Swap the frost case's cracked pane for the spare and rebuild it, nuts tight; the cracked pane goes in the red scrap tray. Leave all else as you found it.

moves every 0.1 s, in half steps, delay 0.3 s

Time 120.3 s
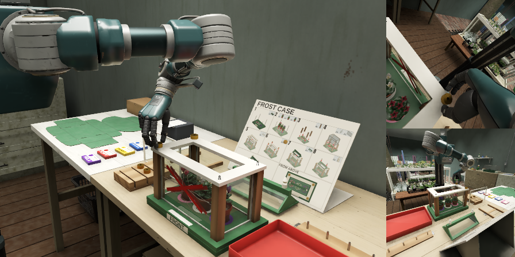C519 R474592488500600500440500420031t515524624i523569625m506570625r490541565l478540558e510515440

R496500499503614499500
R496502499501608498500t500502500
R496502501503600499500t500506499i500498500m500498500r500500499l500501499
R496500501503586499500t500505500i500496500m500496500r499500500l500501500e496466444
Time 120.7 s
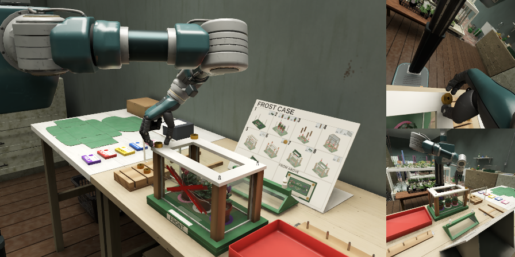C519 R474592488500600500400500493031t515524624i523569625m506570625r490540566l479539560e514517419

R496498501502550501500t500504500m500496500
Rt500503500i500496500m500495500
Rt500503500i500496500m500495500
Rt500499500i500496500m500498500r501500500
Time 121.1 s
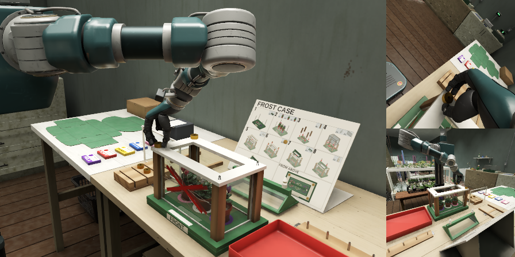C519 R474593488501600500418501558027t515527624i523568625m506569625r490540566l478539559e514512403

Rt500502499i500500499
Rt500507498i500498499m500497498r500500498l501500498
R496500499500490500500t501512497i499496499m500495498r500500497
R496500499500452500500i499495499m500495498l501500497e503540516
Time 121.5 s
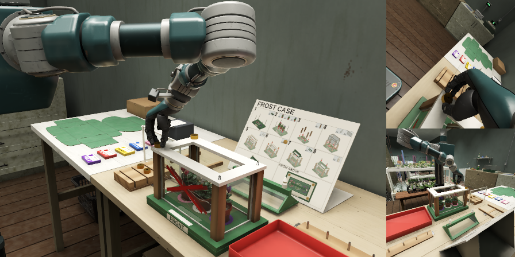C519 R474592488500600500427500568021t515529624i524564626m506565626r490540566l478540560e514511402

R496500501498414499500i499495499m500494498r500500497
R496500501498394499500r500500497l501500498
R496498501500388500500l500500498
R494498500500386500500t500510497r500500497l500500498
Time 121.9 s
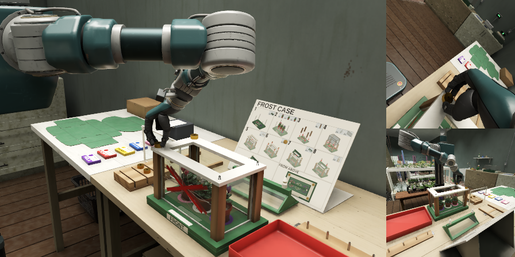C519 R474592488500600500413500549018t516531624i523564625m506565625r490540563l479540557e514514404

R494498498498386499500
R494498498499386497500t499511497r500501497l500501498
R496498499499384497500e475478593
R496498499499384497500
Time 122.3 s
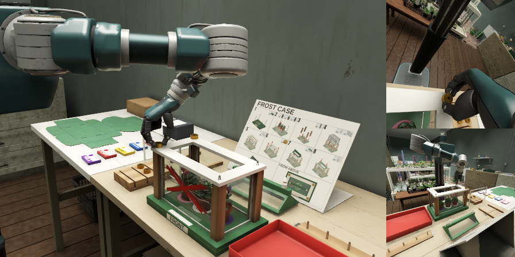C519 R474592488500600501405500468018t517530624i523563625m506564625r490540560l479540555e514519422

R496498499499386497500m500496498r500501498l500501498
R496498499499386497500e475478557
R496498499499384497500e475462549
R496498499499384497500t498511497r499501499
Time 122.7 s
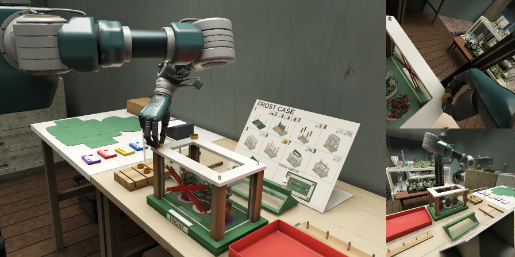C519 R474592488499600501463500407018t517530624i523563625m506563625r490541558l479541553e509516442

R496498499501386498500e484460522
R498498499501386498500
R498498499501384498500
R498498499501384498500
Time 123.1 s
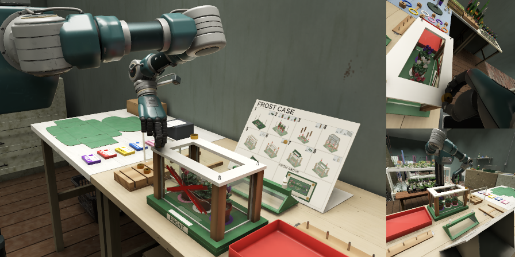C519 R474592488499600500546500411018t517530624i523563625m506564625r490542556l478542551e504510452

R498498499501386498500
R497498501501386498500e509452461
R499498502501384498500
R497498501500384500500e535486402
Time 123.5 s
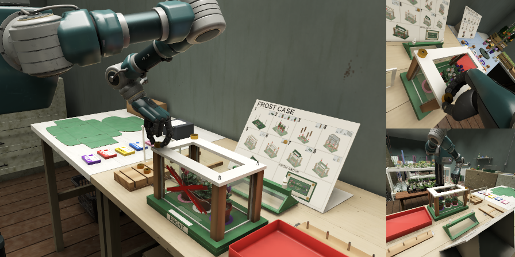C519 R474592488499600500597501477018t516531624i523563625m506564625r490542556l478542551e503502452

R498498499500392500500t499509498i500497499m500496499r500501500e544516374
R500498500501430498500t500503500i500499500m500498500e532518405
R500496500501480498500t500499500i500501500m500501500r500499500
R497496503502542501500i500501500m500502500r500499500
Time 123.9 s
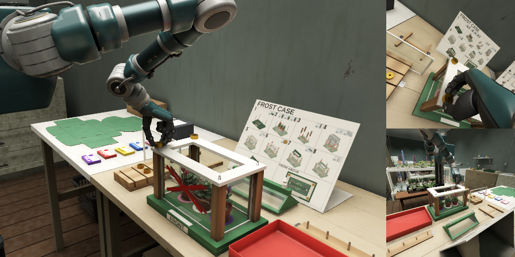C519 R473592488499600499581501559018t515531624i523563625m506564625r490542556l478542551e507495438

R497498503502590501500t498499500i500502500m500503500
R497498501500612500500t499499499i500503500m500503500
R496498499500616500500t501497500i500504500m500503500
R494500498500616500500t501498499e475522570
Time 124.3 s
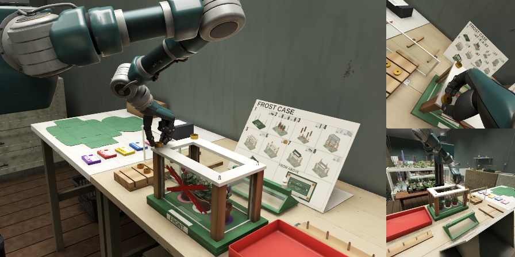C519 R474592488500600500582500557022t515528625i524564625m506565625r490542556l478542551e511499430

R494500498500616500500t501498500e470486564
R496498501500616500500t500499500i500501500m500501500r500498503l500498504e477496545
R496498499500616500500i500501500r500499506l500499503
R497500497500614500500i500501500m500501500l501498506e498510506
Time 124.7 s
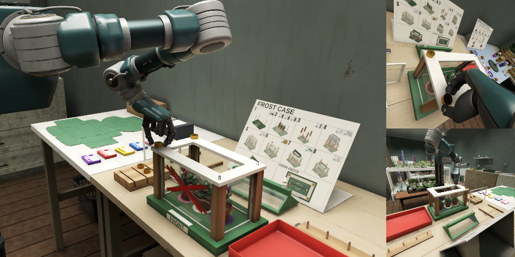C519 R474592488500600500597500476028t515525624i524568625m506569625r490542556l478542551e507508447

R499500497500614500500i500501500r500500503e501502498
R497498501502614501500r500500502l501499504
R496498501501614503500r500500502
R498500499501612503500r500500502l500500502
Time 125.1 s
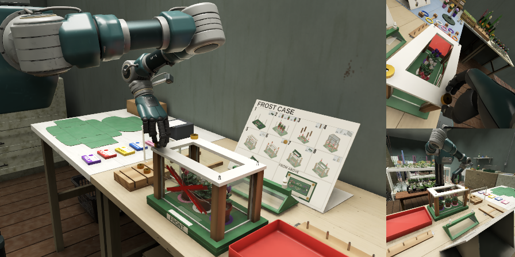C519 R474592488500600500554500416030t515524624i524569625m506569625r490540561l478540555e504509452

R498500499500612500500r500500502e525514443
R498500499500614500500r500500502e528522429
R496500499502614501500
R499500497502612501500
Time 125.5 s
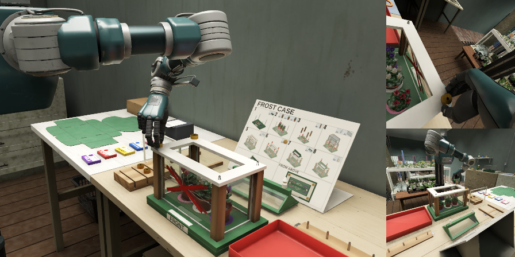C519 R474592488500600500461500408031t515524624i524570625m506570625r490540564l479539559e507513445

R498500499502612501500
R496500501503614499500
R496502501501612498500t500502500i500498500m500498500
R496500499502606501500t500503500i500499500
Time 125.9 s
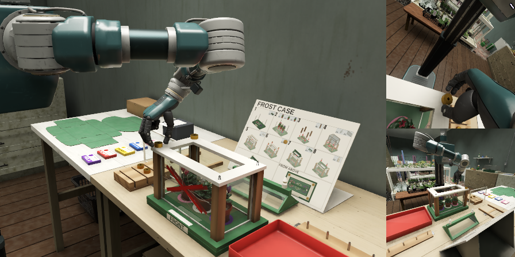C519 R474592488500600500405500470031t515524624i524570625m506570625r490540566l479539560e513516428

R496502499503598499500t500501500e497466427
R496500501503572499500t500504500i500496500m500495500
R493498502502532501500t500504500m500495500
Ri500496500m500495500
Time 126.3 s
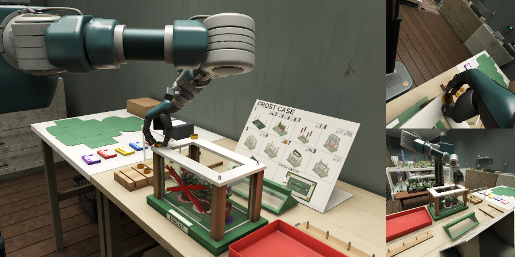C519 R474592488500600499413500550027t515526624i524568625m506568625r490540566l479539560e515515408

Rt500501500i500496500m500500499
Rt500499500i500496500m500501500
Ri500495500
Rt500503500i500499500m500498500
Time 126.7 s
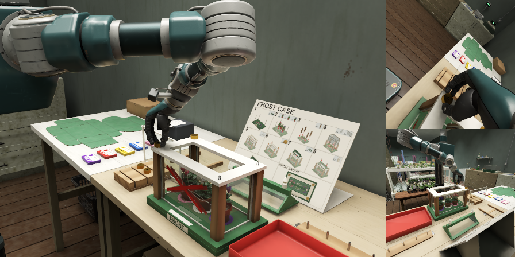C519 R474592488500600500427500568021t515529624i524564625m506564626r490540566l479539560e514510403

R498500499501478498500t500508498i499498499m500496499r500500498l500500498e501524503
R498500499499436497500r500500497l501500497
R498500499498404499500t500508497i499496498m500496498
R497500501497390501500t500508498i499494498m500494498r500500497l501501497
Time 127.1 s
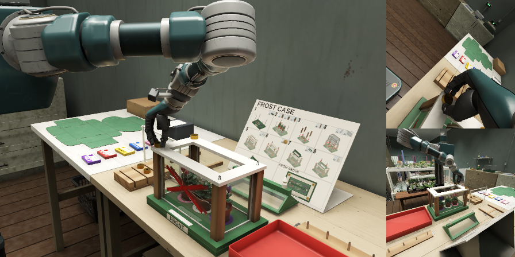C519 R474592488500600500425500567020t515528625i524563626m506565625r490540566l479539560e514510402

R496500501500386500500t500509498i499493498r500500497
R496498501500386500500t500511497m500494498l500500498
R496498499498386499500t500513496i499493498m500494498r500500497l500500498
R496498501499386497500t500515496l500500498e478486598
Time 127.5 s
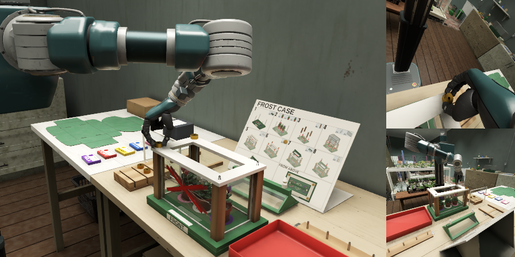C519 R474592488500600500400500502018t516530624i524563625m506564625r490540562l479540556e515517414

R496498501499384497500r500501497l500501498
R496498499499384497500l500501498
R496498499499386497500e471478566
R496498499499386497500
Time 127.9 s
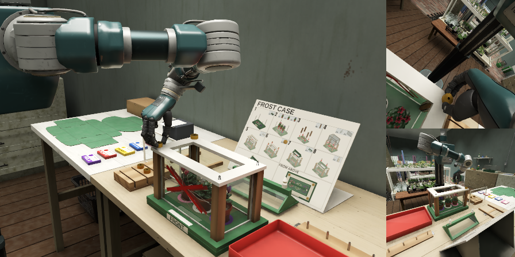C519 R474592488499600501433500426018t516530624i524562625m507563625r490540559l479540554e511517435

R496498499499384497500t499515495r500501499l500501499e477464543
R496500499501384498500
R496500499501384498500e485460520
R498500499501386498500t500514496i499494498m499493497r499501499
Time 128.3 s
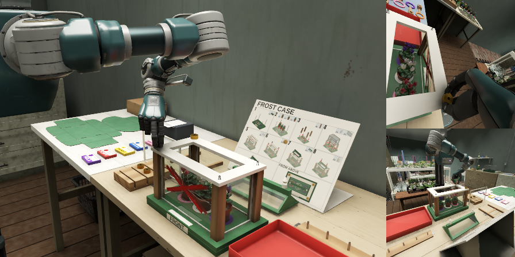C519 R474592488499600500513500401017t516530624i524562625m507563625r490541557l478541552e506513449

R498498499501386498500
R498500499501384498500
R498500499501384498500
R498498499501384498500e512452451
